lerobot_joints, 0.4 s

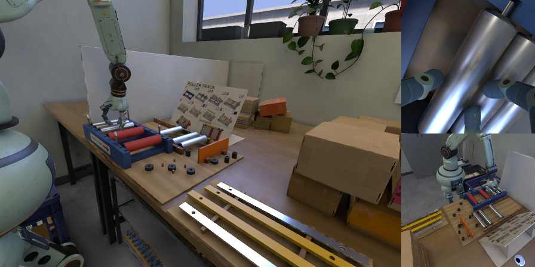R joints -24 38 117 42 18 -106, 373 252 828, -2 27 -96, 1 96 27, 40, tips 0 -37 146, 17 16 143, -17 16 143. Torso joints 292. Base. Camera 15 -581 1108, 71 62 -34, 67 -74 6
{"j1.pos": -24.4, "j2.pos": 37.5, "j3.pos": 116.9, "j4.pos": 42.3, "j5.pos": 18.1, "j6.pos": -105.6, "grip.pos": 28, "thumb_x.pos": 0.0, "thumb_y.pos": -37.3, "thumb_z.pos": 146.2, "index_x.pos": 17.4, "index_y.pos": 15.8, "index_z.pos": 143.1, "middle_x.pos": -17.1, "middle_y.pos": 15.7, "middle_z.pos": 143.2, "t1.pos": 291.8, "forward.pos": 0.0, "left.pos": 0.0, "turn_left.pos": 0.0}

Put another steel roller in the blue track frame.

{"j1.pos": -24.2, "j2.pos": 36.2, "j3.pos": 117.6, "j4.pos": 41.0, "j5.pos": 18.7, "j6.pos": -104.5, "grip.pos": 29, "thumb_x.pos": 0.0, "thumb_y.pos": -34.5, "thumb_z.pos": 145.9, "index_x.pos": 18.5, "index_y.pos": 16.4, "index_z.pos": 143.1, "middle_x.pos": -19.4, "middle_y.pos": 16.9, "middle_z.pos": 143.1, "t1.pos": 291.8, "forward.pos": 0.1, "left.pos": 0.0, "turn_left.pos": 0.0}
